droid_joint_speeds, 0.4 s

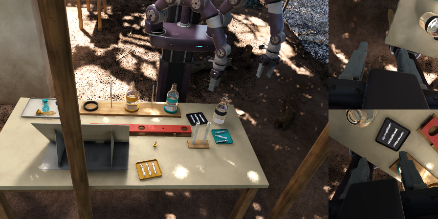R joints -50 39 35 71 0 35 -1, 349 150 256, -1 -1 -100, 78 -63 0, 55. L joints 43 28 13 112 -1 27 -35, 324 436 334, -1 0 -100, 13 -99 0, 55. Torso joints 866. Base. Camera 1590 -309 1071, -77 12 -62, 7 99 10

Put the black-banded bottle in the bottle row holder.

[-0.18, 0.62, -0.43, -0.68, 0.02, 0.49, -0.16, 0.42, 0.00, -0.01, 0.00, 0.01, 0.00, 0.00, 0.01, 0.41, 0.000, 0.000, 0.000, 0.000]
